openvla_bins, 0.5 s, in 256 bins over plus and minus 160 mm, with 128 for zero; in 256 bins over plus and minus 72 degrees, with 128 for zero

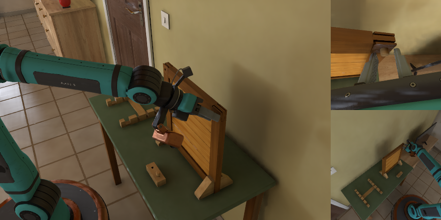R 135 20 849, 85 38 36, 38 3 -92, 32. Base. Camera 1585, -5 -80 -60

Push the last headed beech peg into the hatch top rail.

89 145 128 119 121 126 75 128 128 128
